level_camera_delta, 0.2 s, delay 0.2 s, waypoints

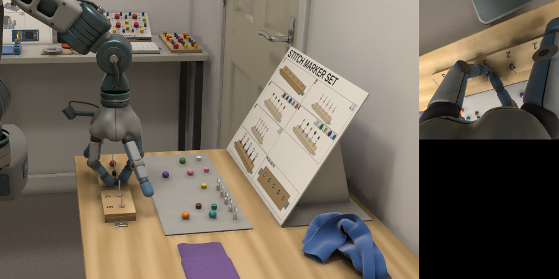R -174 541 1245, 0 100 0, 78 0 62, 13, tips 0 -16 157, 121 0 141, 0 16 157, -121 0 141. Base. Camera 580, 1 34 94, 100 -4 0

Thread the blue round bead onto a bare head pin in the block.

R500493500500500500502t500498500i501500500m500502500r500500500 B500500500
